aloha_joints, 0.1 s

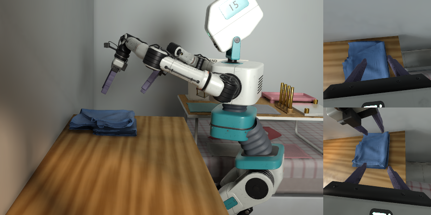R joints 95 29 -72 108 -99 72 62, 492 36 949, 40 52 -76, 41 -84 -36, 80. L joints 113 20 -98 66 87 -88 72, 647 159 953, 41 14 -90, 44 -90 6, 80. Torso joints 198. Base. Camera -254 1825 1288, 33 -92 -22, -94 -35 4
[1.969, 0.341, -1.710, 1.160, 1.512, -1.529, 1.261, 0.62, 1.650, 0.511, -1.257, 1.892, -1.724, 1.251, 1.085, 0.63, 0.198, 0.000, 0.000, 0.000]

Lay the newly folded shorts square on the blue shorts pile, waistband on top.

[1.996, 0.459, -1.664, 1.265, 1.578, -1.580, 1.255, 0.65, 1.714, 0.479, -1.269, 1.943, -1.720, 1.301, 1.165, 0.66, 0.198, 0.000, 0.000, 0.000]
